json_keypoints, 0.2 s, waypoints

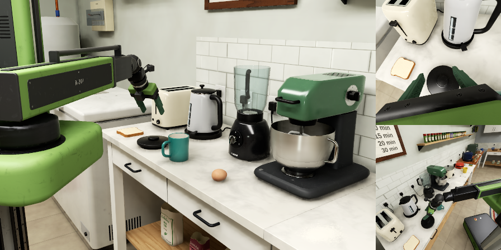R 92 830 159, 14 56 -82, 97 -24 0, 78. Camera 534 -661 506, -18 95 -26, 98 19 0
{"arm": {"points": [74.9, 763.1, 256.9, 44.1, 842.2, 159.0, 139.3, 818.3, 158.9]}}

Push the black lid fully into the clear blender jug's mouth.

{"arm": {"points": [74.9, 764.0, 228.9, 44.1, 843.1, 131.0, 139.2, 819.2, 130.9]}}
